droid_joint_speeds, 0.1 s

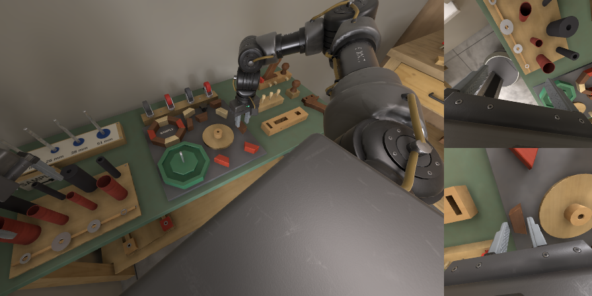R joints 101 60 -121 106 -68 0 145, 455 -445 917, 0 0 -100, 18 98 0, 35. L joints 125 26 -112 123 -68 23 -138, 440 180 1110, 0 0 -100, 61 -80 0, 110. Torso joints 779. Camera 106 -46 1464, 45 -37 -82, -64 -77 0

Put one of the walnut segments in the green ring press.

[-0.17, -0.02, -0.01, -0.07, 0.14, -0.09, -0.05, 0.68, 0.00, 0.01, 0.00, 0.01, 0.00, 0.00, 0.01, 0.00, 0.000]
